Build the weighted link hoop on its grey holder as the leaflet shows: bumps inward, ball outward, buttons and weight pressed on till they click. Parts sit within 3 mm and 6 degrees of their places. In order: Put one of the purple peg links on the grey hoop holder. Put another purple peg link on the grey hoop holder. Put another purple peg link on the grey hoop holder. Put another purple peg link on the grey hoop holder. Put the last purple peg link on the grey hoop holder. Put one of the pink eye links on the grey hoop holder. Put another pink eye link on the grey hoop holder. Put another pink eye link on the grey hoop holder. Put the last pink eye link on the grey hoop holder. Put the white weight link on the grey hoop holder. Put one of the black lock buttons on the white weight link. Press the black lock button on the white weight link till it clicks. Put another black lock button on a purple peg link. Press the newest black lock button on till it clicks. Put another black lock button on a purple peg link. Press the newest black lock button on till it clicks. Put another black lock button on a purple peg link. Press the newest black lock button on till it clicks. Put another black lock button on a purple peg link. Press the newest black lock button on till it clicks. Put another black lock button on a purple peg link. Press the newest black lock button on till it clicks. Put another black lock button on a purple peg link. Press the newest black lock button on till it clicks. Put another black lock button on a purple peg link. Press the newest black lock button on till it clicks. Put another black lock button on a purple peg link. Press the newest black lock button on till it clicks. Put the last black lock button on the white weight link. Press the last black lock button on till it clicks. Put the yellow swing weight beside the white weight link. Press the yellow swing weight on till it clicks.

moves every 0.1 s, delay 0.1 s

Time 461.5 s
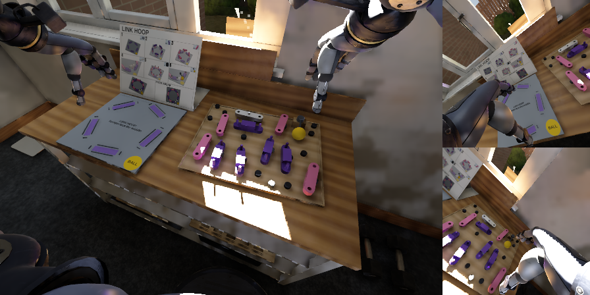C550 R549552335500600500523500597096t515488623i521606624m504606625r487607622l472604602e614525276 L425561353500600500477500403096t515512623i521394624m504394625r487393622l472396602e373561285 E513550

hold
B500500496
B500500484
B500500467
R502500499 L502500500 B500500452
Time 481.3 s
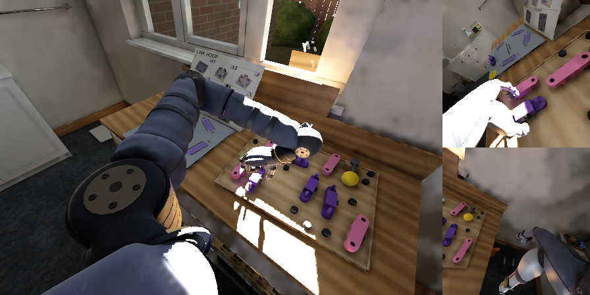C543 R607554272500600500583500556096t515488623i521606624m504606625r487607622l472604602e614528184 L531621350500600499582500443063t515492624i524414626m507415625r490460566l479461559e481553361 E556543

L500519500e506499500
L500519500t499495500i500503500m500505500e506500500
L500514500500501500500t499496500i500504500m500505500
L500508500t500496500i500504500m500505500
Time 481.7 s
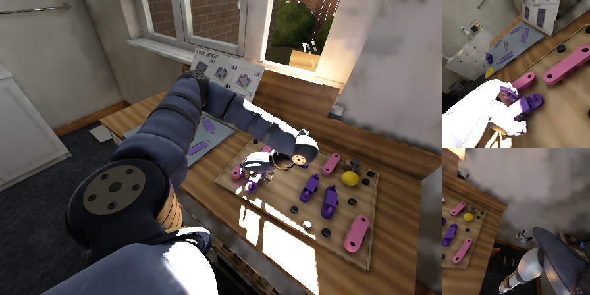C543 R607554272500600500583500555096t515488623i521606624m504606625r487607622l472604602e614527184 L531628350500600500582500443053t515487624i524418626m507420625r490460566l479461559e483553361 E556543

L500503500t500496500i500505500m500505500
Lt500496500i500506500m500505500
Lt500496500i500506500m500505500
Lt500496500i500506500m500505500
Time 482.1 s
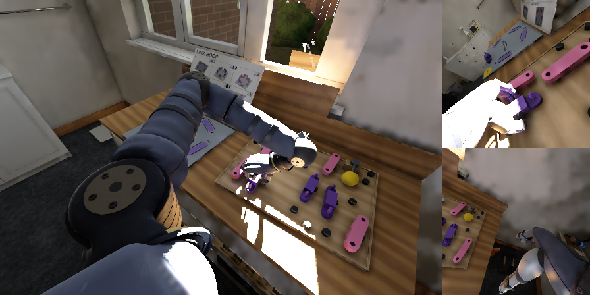C543 R607554272500600500583500555096t515488623i521606624m504606625r487607622l472604602e614528184 L531629350500600500582500443042t515482624i524424626m507427625r490460566l479461559e484554361 E556543

Lt500496500i500507500m500505500
Lt500501500i500507500m500501500
Lt500501500i500504500
Lt500493499i500503499m500503499r500500499
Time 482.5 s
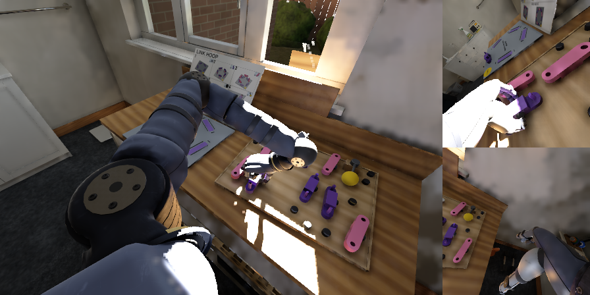C543 R607554272500600500583500556096t515488623i521606624m504606625r487607622l472604602e614527184 L531629350500600500582500443037t515483625i524432626m507430626r490460566l479461559e484554361 E556543

Lt501485497i499504498m500506498r500500497l500500498
Lt502482497i499506498m499507498
L500499500i499507498r500500497l501500497
L500494500i499508498m499508497r500500497
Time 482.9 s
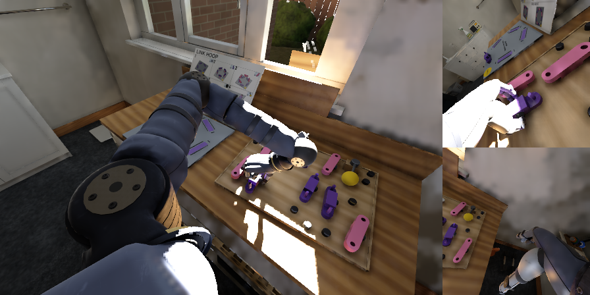C543 R607554272500600500583500556096t515488623i521606624m504606625r487607622l472604602e614527184 L531629350500600500582500443034t515479624i524431626m506431625r490460564l479461558e484554361 E556543

L500487500t501485497r500500497l501499498
L500475499r500500497l500500498e497486500
L500469499e496478500
L500477500m500507498r500499497l500500498e499482499
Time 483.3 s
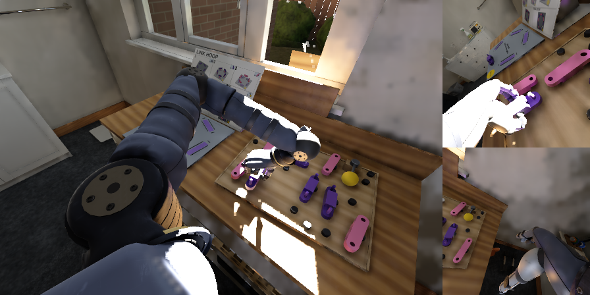C543 R607555272500600500583500556096t515488623i521606624m504606625r487607622l472604602e614528184 L532622350501600500582500443033t515479624i523431625m506431625r490460560l479460555e483551361 E556543

hold
hold
Lr500499498l500499498
hold
